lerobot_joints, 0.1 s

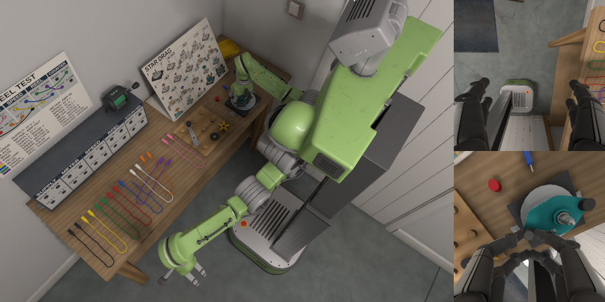R joints -7 -19 52 73 130 135 -106, 448 -153 82, 0 0 -100, -45 -89 0, 12, tips 19 -14 146, 18 14 146, -18 6 143, -18 -5 143. L joints 80 -25 79 62 113 156 -146, 151 567 190, 1 -1 -100, 100 0 1, 126, tips 18 74 147, 18 -74 147, -18 -74 147, -18 74 147. Torso joints 798. Base. Camera -26 639 1309, 26 -39 -88, -79 -62 4
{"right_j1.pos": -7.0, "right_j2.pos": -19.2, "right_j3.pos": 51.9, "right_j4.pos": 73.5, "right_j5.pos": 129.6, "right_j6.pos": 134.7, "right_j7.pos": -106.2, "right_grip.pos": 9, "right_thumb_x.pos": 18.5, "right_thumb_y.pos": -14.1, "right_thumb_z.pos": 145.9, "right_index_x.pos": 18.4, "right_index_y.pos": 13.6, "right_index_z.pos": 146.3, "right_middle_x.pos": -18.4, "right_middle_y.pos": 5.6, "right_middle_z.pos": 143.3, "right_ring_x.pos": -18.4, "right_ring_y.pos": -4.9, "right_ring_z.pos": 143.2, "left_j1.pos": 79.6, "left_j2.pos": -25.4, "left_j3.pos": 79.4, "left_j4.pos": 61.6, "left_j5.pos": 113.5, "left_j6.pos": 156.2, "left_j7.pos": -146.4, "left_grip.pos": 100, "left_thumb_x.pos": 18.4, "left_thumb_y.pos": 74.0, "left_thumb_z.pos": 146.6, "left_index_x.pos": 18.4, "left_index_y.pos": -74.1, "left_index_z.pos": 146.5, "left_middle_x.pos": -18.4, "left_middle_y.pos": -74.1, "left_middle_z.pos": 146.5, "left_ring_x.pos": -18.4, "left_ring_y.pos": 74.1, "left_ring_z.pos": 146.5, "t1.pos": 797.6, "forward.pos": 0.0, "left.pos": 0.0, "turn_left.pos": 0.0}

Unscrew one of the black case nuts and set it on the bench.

{"right_j1.pos": -5.6, "right_j2.pos": -22.0, "right_j3.pos": 56.8, "right_j4.pos": 70.1, "right_j5.pos": 131.3, "right_j6.pos": 132.3, "right_j7.pos": -134.4, "right_grip.pos": 0, "right_thumb_x.pos": 18.5, "right_thumb_y.pos": 2.5, "right_thumb_z.pos": 138.3, "right_index_x.pos": 18.4, "right_index_y.pos": -11.5, "right_index_z.pos": 134.2, "right_middle_x.pos": -18.4, "right_middle_y.pos": -11.1, "right_middle_z.pos": 134.4, "right_ring_x.pos": -18.4, "right_ring_y.pos": 10.6, "right_ring_z.pos": 134.7, "left_j1.pos": 79.6, "left_j2.pos": -25.3, "left_j3.pos": 79.4, "left_j4.pos": 61.6, "left_j5.pos": 113.5, "left_j6.pos": 156.2, "left_j7.pos": -146.4, "left_grip.pos": 100, "left_thumb_x.pos": 18.4, "left_thumb_y.pos": 74.0, "left_thumb_z.pos": 146.6, "left_index_x.pos": 18.4, "left_index_y.pos": -74.1, "left_index_z.pos": 146.5, "left_middle_x.pos": -18.4, "left_middle_y.pos": -74.1, "left_middle_z.pos": 146.5, "left_ring_x.pos": -18.4, "left_ring_y.pos": 74.1, "left_ring_z.pos": 146.5, "t1.pos": 797.6, "forward.pos": 0.0, "left.pos": 0.0, "turn_left.pos": 0.0}
